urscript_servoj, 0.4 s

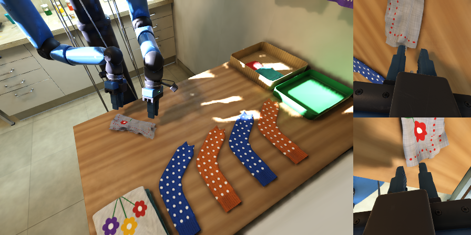R joints -50 -7 101 -26 -96 4, 347 -47 53, 30 -31 -90, 63 -65 44, 24. L joints -10 -3 97 15 -73 -127, 482 84 54, 31 -31 -90, -63 64 -44, 24. Torso joints 770. Base. Camera 977 17 601, -60 21 -77, 43 90 -8
servoj([-0.8764, -0.1241, 1.7621, -0.4527, -1.6793, 0.0677]) # right
rq_move(190) # right
servoj([-0.1830, -0.0510, 1.6902, 0.2684, -1.2667, -2.2185]) # left
rq_move(190) # left
set_torso([0.770])
set_base([0.000, 0.000, 0.0000])

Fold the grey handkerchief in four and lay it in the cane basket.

servoj([-0.7820, -0.1155, 1.7943, -0.3619, -1.6756, -0.0245]) # right
rq_move(142) # right
servoj([-0.2390, 0.0128, 1.6574, 0.1902, -1.3605, -2.1423]) # left
rq_move(141) # left
set_base([0.000, 0.000, 0.0001])
